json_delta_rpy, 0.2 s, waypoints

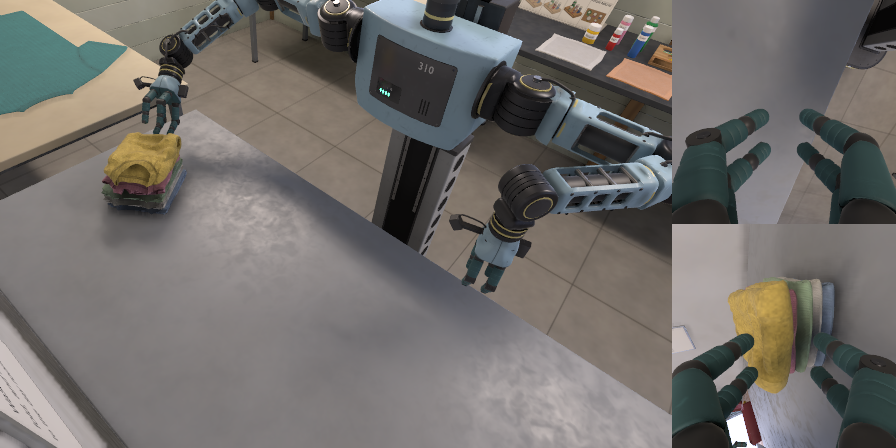R 438 -521 115, 73 48 -50, -41 -28 -87, 53, tips 18 -35 131, 19 35 131, -19 35 131, -19 -34 131. L 318 339 151, 1 0 -100, -97 -26 -1, 27, tips 19 22 131, 19 -21 131, -19 -21 131, -19 21 131. Base. Camera 886 377 787, -56 -38 -74, -63 77 9

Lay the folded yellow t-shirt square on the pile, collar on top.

{"right": {"position": {"x": 9.0, "y": 6.1, "z": -2.3}, "thumb": {"thumb_x": 0.0, "thumb_y": -0.2, "thumb_z": 0.0}, "index": {"index_x": 0.0, "index_y": 0.2, "index_z": -0.3}, "middle": {"middle_x": 0.0, "middle_y": 0.2, "middle_z": -0.1}, "ring": {"ring_x": 0.0, "ring_y": -0.2, "ring_z": -0.3}}, "left": {"position": {"x": 0.1, "y": 0.1, "z": -0.1}, "rotation": {"roll": -0.1, "pitch": 0.0, "yaw": 0.0}, "thumb": {"thumb_x": 0.0, "thumb_y": 0.6, "thumb_z": 0.1}, "index": {"index_x": 0.0, "index_y": -0.5, "index_z": 0.1}, "middle": {"middle_x": 0.0, "middle_y": -0.5, "middle_z": -0.2}, "ring": {"ring_x": 0.0, "ring_y": 0.7, "ring_z": -0.5}}}
